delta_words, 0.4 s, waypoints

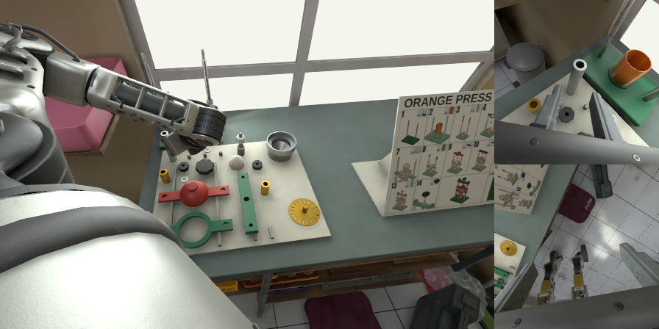R 466 133 130, 0 100 0, 75 0 -66, 110. L -189 413 459, -56 64 53, 69 -1 73, 36. Base. Head 41 48. Camera 540, 0 74 67, 100 0 0

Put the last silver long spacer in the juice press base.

R right 0 L left 44 down 48 away 38 tipaway 0 B500500500
